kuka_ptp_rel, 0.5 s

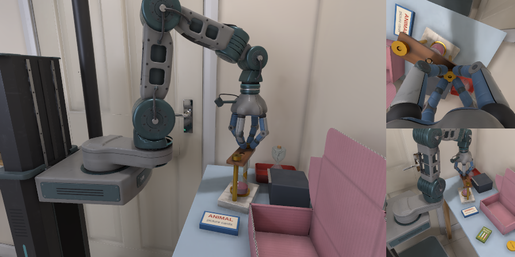R joints 12 -32 -1 120 0 61 -35, 503 72 175, 0 0 -100, 57 82 1, 21, tips 0 -22 156, 19 0 157, 0 19 157, -21 0 157. Torso joints 568. Base. Camera 387 -638 406, -8 96 -26, 100 8 0

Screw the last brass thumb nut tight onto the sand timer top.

PTP_REL {A1 -8.54, A2 12.87, A3 -2.51, A4 2.68, A5 0.08, A6 -0.42, A7 55.87}
GRIP(6.7)
